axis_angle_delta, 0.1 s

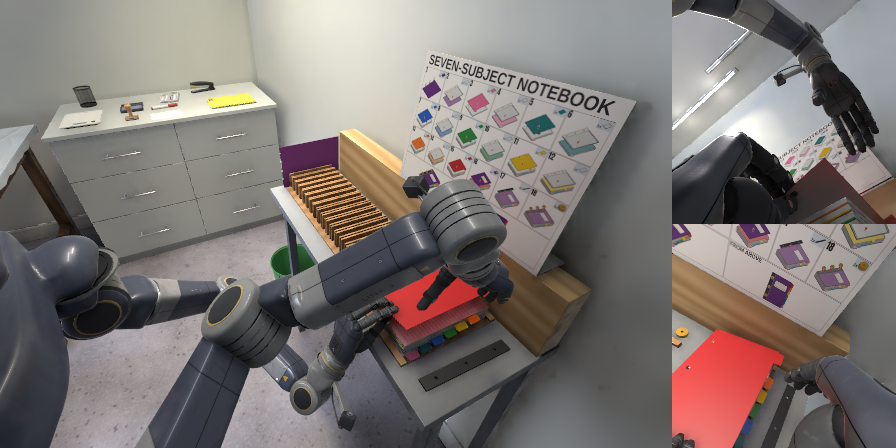R 612 -82 180, -9 20 -97, 99 -4 -10, 96, tips 15 -12 123, 21 106 124, 4 106 125, -13 107 122, -28 104 102. L 563 3 71, 97 0 22, 22 -8 -97, 0, tips 15 -42 123, 22 -53 125, 5 -51 125, -12 -50 122, -26 -48 108. Base. Camera 277 -320 594, 37 71 -60, 88 -47 -1

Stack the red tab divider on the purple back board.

left position: 0.1 0.0 -0.5; rotation: -0.90 0.43 0.00 2.6; thumb: 0.2 -3.5 -2.1; index: -0.2 2.3 -1.2; middle: 0.0 1.2 -0.7; ring: 0.0 0.3 -0.2; little: 0.0 0.0 0.0
base: 0.0 0.0 0.0
